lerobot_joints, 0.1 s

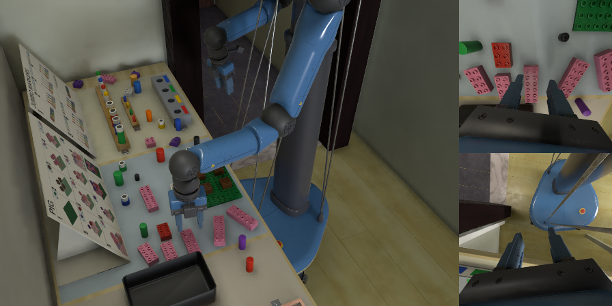R joints -4 -55 141 0 -97 -1, 75 -216 88, -19 -1 -98, -9 100 0, 46. L joints 2 17 83 0 -101 63, 538 229 64, -1 0 -100, -90 43 1, 45. Torso joints 701. Base. Camera 958 942 1056, -46 -59 -67, -79 61 0
{"right_j1.pos": -4.3, "right_j2.pos": -55.2, "right_j3.pos": 141.1, "right_j4.pos": 0.0, "right_j5.pos": -96.9, "right_j6.pos": -0.7, "right_grip.pos": 49, "left_j1.pos": 1.8, "left_j2.pos": 17.0, "left_j3.pos": 83.0, "left_j4.pos": 0.2, "left_j5.pos": -100.6, "left_j6.pos": 62.7, "left_grip.pos": 48, "t1.pos": 700.5, "forward.pos": 0.0, "left.pos": 0.0, "turn_left.pos": 0.0}

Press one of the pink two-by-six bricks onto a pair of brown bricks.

{"right_j1.pos": -4.0, "right_j2.pos": -55.2, "right_j3.pos": 141.0, "right_j4.pos": -0.1, "right_j5.pos": -96.9, "right_j6.pos": -0.9, "right_grip.pos": 49, "left_j1.pos": 3.7, "left_j2.pos": 18.9, "left_j3.pos": 78.6, "left_j4.pos": -0.1, "left_j5.pos": -97.8, "left_j6.pos": 67.7, "left_grip.pos": 48, "t1.pos": 700.5, "forward.pos": 0.2, "left.pos": -0.1, "turn_left.pos": 0.0}
